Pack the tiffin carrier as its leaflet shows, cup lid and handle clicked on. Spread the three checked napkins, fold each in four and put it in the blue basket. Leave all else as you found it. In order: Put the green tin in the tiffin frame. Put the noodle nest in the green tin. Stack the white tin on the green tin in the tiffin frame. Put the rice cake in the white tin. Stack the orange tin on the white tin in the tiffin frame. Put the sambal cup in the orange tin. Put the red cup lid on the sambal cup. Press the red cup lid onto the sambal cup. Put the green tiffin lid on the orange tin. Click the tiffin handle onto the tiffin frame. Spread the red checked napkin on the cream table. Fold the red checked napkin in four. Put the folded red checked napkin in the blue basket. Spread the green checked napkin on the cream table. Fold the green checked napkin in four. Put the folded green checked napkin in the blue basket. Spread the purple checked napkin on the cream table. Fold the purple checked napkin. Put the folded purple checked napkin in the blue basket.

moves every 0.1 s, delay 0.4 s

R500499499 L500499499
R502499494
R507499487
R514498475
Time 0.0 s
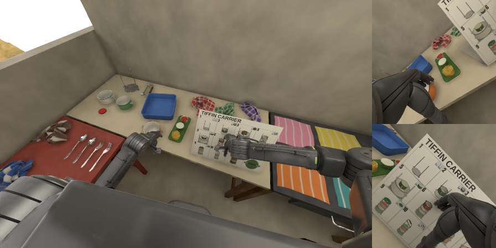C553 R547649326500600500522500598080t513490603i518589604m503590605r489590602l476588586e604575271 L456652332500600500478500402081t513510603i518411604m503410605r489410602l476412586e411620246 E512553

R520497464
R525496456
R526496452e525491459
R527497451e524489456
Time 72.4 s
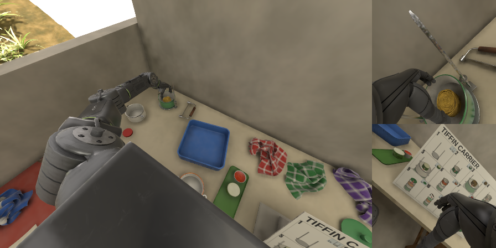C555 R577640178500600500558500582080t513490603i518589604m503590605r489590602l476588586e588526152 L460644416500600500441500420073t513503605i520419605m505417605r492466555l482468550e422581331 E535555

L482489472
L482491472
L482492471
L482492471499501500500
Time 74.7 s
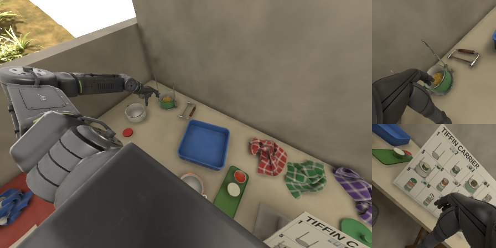C555 R578640178500600500558500582080t513490603i518589604m503590605r489590602l476588586e588526152 L444635390500600500440500420081t512509604i518411604m504412606r490449597l482460582e395554318 E535555

hold
hold
hold
hold
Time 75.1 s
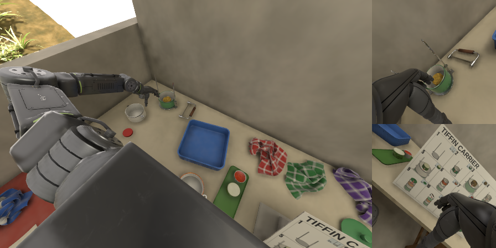C555 R578640178500600500558500582080t513490603i518589604m503590605r489590602l476588586e588526152 L444635390500600500440500420081t512510603i518411604m504410606r489411602l477415587e395554318 E535555

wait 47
L502499500
L507499501500502500500
L514498502500505500500
L520497504501508500500
L524496505501509499500e506520504
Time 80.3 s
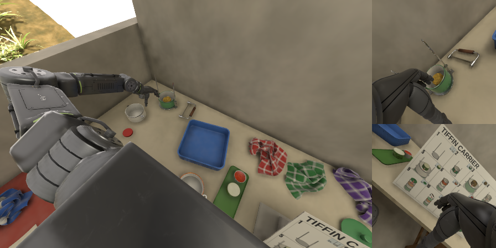C555 R578640178500600500558500582080t513490603i518589604m503590605r489590602l476588586e588526152 L444635390500600500440500420081t512510603i518411604m504410606r489411602l476412586e395554318 E535555

L525495504502510499500e505526501
L522494504502511499500e505532498
L515494503502511498500e504535495
L504494503501509498500e503538490
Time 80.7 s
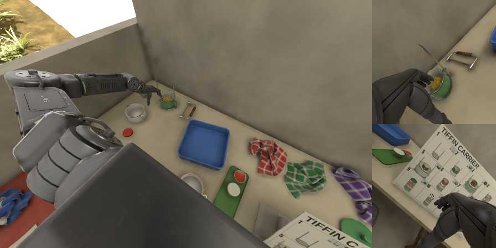C555 R578640178500600500558500582080t513490603i518589604m503590605r489590602l476588586e588526152 L450634391500600500434500425081t512510603i518411604m504410606r489411602l476412586e397558319 E535555

L491495501501507498500e501539485
L476496499501505498500e499539479
L460498495e496537473
L446500491500500499500e494533468
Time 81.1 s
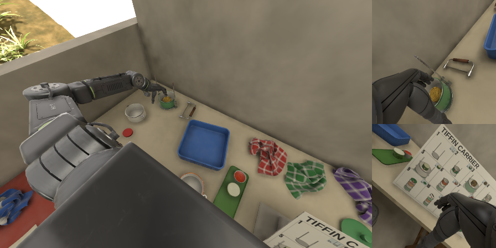C555 R578640178500600500558500582080t513490603i518589604m503590605r489590602l476588586e588526152 L456632393502600502425502434081t512510603i518411604m504410606r489411602l476412586e398569318 E535555

L434502486500497500500e493530464
L426504480499496501500e492525462
L423504474499495502500e492521462
L425504471499495503500e491515464
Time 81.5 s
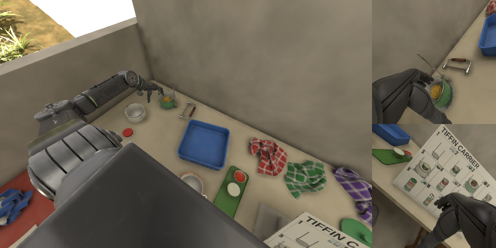C555 R578640178500600500558500582080t513490603i518589604m503590605r489590602l476588586e588526152 L445631392504600502423504437081t512510603i518411604m504410606r489411602l476412586e397582309 E535555

L433502470498495503500e492511468
L443502473498495503500e493507474
L457500478e495504480
L473500486499498502500
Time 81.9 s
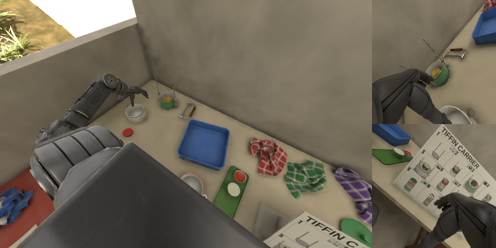C555 R578640178500600500558500582080t513490603i518589604m503590605r489590602l476588586e588526152 L420633384503600502426503433081t512510603i518411604m504410606r489411602l476412586e395590297 E535555

L487499493
hold
hold
hold
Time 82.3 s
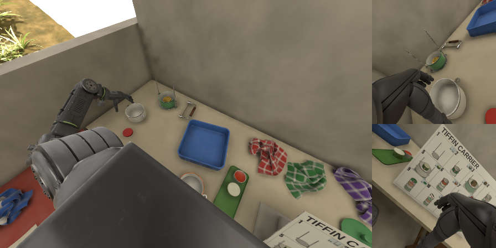C555 R578640178500600500558500582080t513490603i518589604m503590605r489590602l476588586e588526152 L404633376501600500429501430081t512510603i518411604m504410606r489411602l476412586e393592289 E535555

hold
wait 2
L502500501
hold
hold
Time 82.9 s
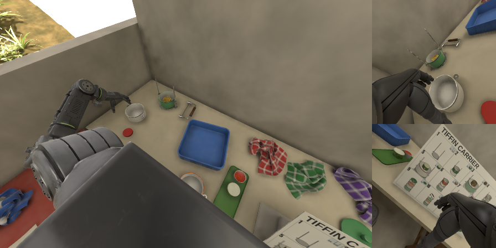C555 R578640178500600500558500582080t513490603i518589604m503590605r489590602l476588586e588526152 L403633376500600500429500430081t512510603i518411604m504410606r489411602l476412586e393592288 E535555

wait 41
L500503500t500493501i500506501m500503500r500503500l500502501
L500508500t500487501i500512501m500509500r500509500l500506504e498497499
L501515500t500485501i500514501m500512500r500512500l500508505e497495499
L501520499t500488500i500512500m499511500r500512500e499498500
L501523499t500488500i500512500m499511500r500512500l501507503e502503500
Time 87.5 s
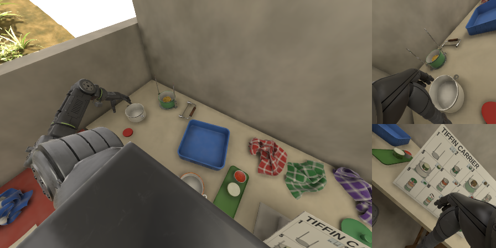C555 R578640178500600500558500582080t513490603i518589604m503590605r489590602l476588586e588526152 L403633376500600500429500430081t512510603i518411604m504410606r489411602l476412586e393592289 E535555

L500525499500501500500t500494500i500505500m500512500r500511500l501509502
L501525499t500495500i500505500m500507500r500505500l500507501
L501525499m500505500r500504500l500505500
L501524500t500496500m500499500l500504500
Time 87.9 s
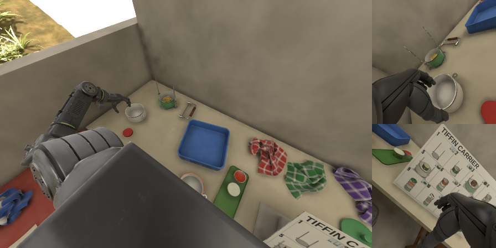C555 R578640178500600500558500582080t513490603i518589604m503590605r489590602l476588586e588526152 L403639376500600500429500430056t513494605i518427605m503423606r489424602l477421590e392591289 E535555

L500524500t500492499i500504499m500501499
L500524500t500499500i500501500m500501500l500502500
L500524500t500502500m500502500
L501521499
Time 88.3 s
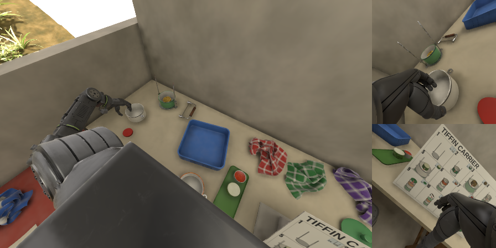C555 R578640178500600500558500582080t513490603i518589604m503590605r489590602l476588586e588526152 L403647376500600500428500430042t513488605i518433605m503432606r489433602l477430592e395594290 E535555

L501516499m500501500
hold
L500504500
hold
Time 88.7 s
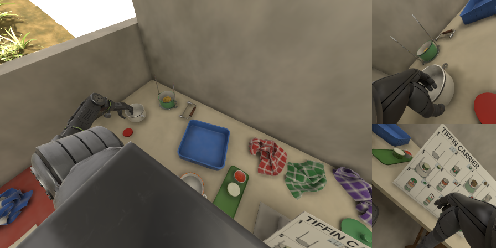C555 R578640178500600500558500582080t513490603i518589604m503590605r489590602l476588586e588526152 L403655376500600500428500430039t512485604i518435605m503433605r489434602l477432592e397597291 E535555

hold
hold
hold
hold
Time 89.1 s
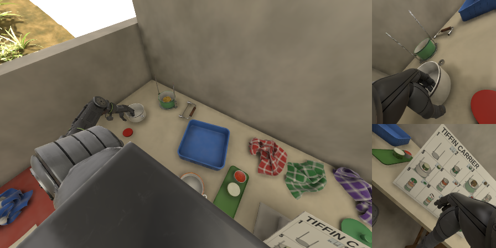C555 R578640178500600500558500582080t513490603i518589604m503590605r489590602l476588586e588526152 L403659376500600500428500431040t512487604i518435605m503434605r489434602l477432592e398598292 E535555

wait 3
Lt500495500i500505500m500505500r500505500l500505500
hold
Li500505500m500505500r500505500
Lt500496500i500505500m500505500r500505500l500505500
Lt500496500i500505500m500505500r500505500l500505500
Lt500496500i500505500m500505500r500505500l500505500
Lt500496500i500505500m500505500r500505500l500505500
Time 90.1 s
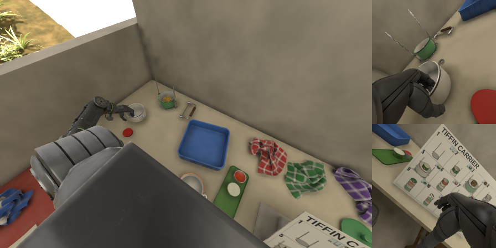C555 R578640178500600500558500582080t513490603i518589604m503590605r489590602l476588586e588526152 L403659376500600500428500430032t512483604i518439605m503438605r489438602l477437592e398598291 E535555

Lt500496500i500505500m500505500r500505500l500505500
Lt500496500i500506500m500505500r500505500l500505500
Lt500496500i500506500m500505500r500506500l500505500
Lt500495500i500506500m500506500r500506500l500505500
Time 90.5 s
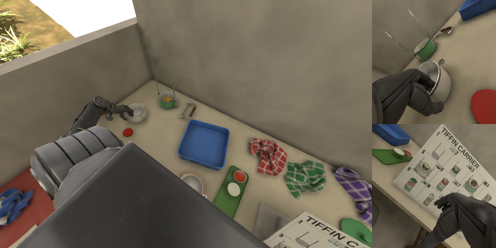C555 R578640178500600500558500582080t513490603i518589604m503590605r489590602l476588586e588526152 L403659376500600500428500430022t513479605i518445605m503444605r489444602l477442592e398598292 E535555

Lt500495500i500506500m500506500r500506500l500505500
Lt500495500i500506500m500506500r500506500l500506500
Lt500495500m500505500r500505500l500505500
Lt500492498i499506498m500502499r500505500
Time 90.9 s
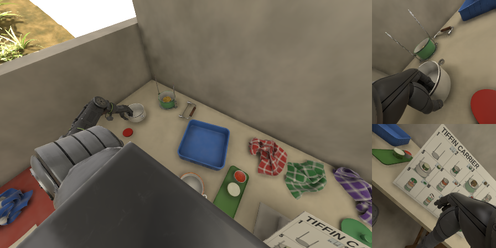C555 R578640178500600500558500582080t513490603i518589604m503590605r489590602l476588586e588526152 L403659376500600500428500430011t513474605i518451606m503450606r489450602l477448592e398598292 E535555

L499500499t503475488i498514493m500505496r500505500l501502499
Lt506462476i498522488m501509494l501503499
Lt506460471i499525485m501509494r502508496
Lt505462473i500527484m501510494r503509495
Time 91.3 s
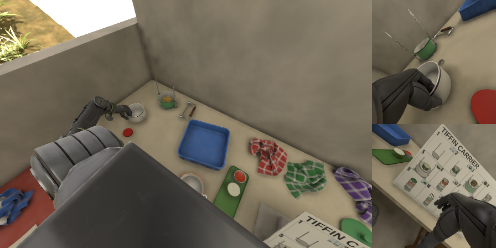C555 R578640178500600500558500582080t513490603i518589604m503590605r489590602l476588586e588526152 L403659376500600500428500431002t513471605i518456606m503457606r489457603l476454592e398598292 E535555

Lt504463474
Lt503463474r501507496
Lt501465477i498526486m501507496r500504497l500501500
Lt499471484i498522490m501505498r500503498
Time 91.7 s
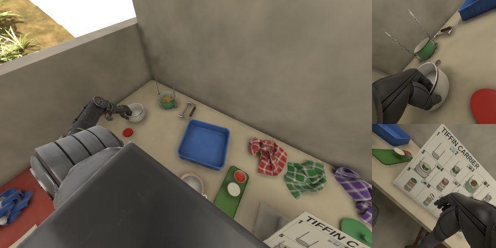C555 R578640178500600500558500582080t513490603i518589604m503590605r489590602l476588586e588526152 L403659376500600500428500431000t515466603i517456606m505459604r489460603l477456591e398598291 E535555

Lt500469481i498523488r502504498
Lt498472485i498522489r501503499
Li498521489
hold
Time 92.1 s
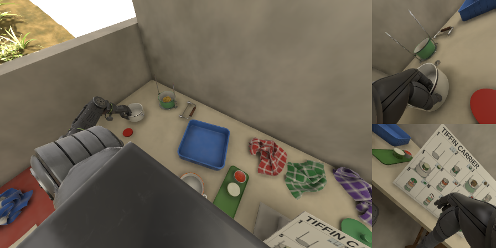C555 R578640178500600500558500582080t513490603i518589604m503590605r489590602l476588586e588526152 L403659376500600500428500431000t516467604i517456606m502460603r489461602l477457591e398598291 E535555

Lt498471484i498520490
L501499500
L501494500
L501487500
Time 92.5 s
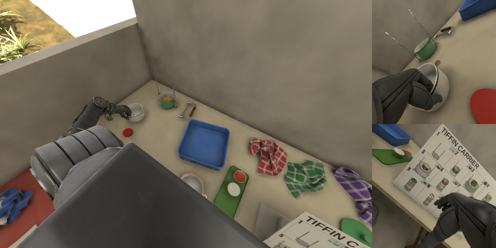C555 R578640178500600500558500582080t513490603i518589604m503590605r489590602l476588586e588526152 L403659376500600500428500430000t516468604i518456606m502460604r490461602l478457591e398598291 E535555

L500478500t497471484l500501500
L500471500
L500467500
L501465500t497469483i498522489r501504498l502503499
